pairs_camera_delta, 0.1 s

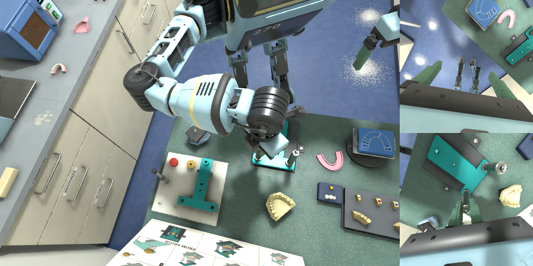R 162 42 652, 15 41 90, 57 71 -42, 17. L 441 -183 582, 15 40 90, -96 28 4, 110. Base. Camera 733, -15 -40 -90

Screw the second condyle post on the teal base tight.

R: position x=+0 y=+0 z=+0 rotation rx=+4.4 ry=+12.5 rz=+25.2 grip=-8 | L: position x=+0 y=+0 z=+0
